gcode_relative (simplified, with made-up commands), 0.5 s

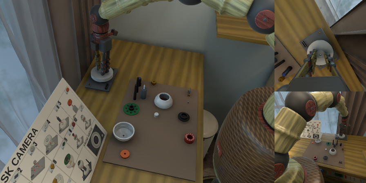R 699 -399 69, 1 0 -100, 78 -63 1, 29. Camera 541 537 829, -2 -72 -69, -100 -4 6

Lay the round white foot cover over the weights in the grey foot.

G91 G1 X0.6 Y0.5 Z-11.7 A0.0 B0.0 C0.0 S15.9
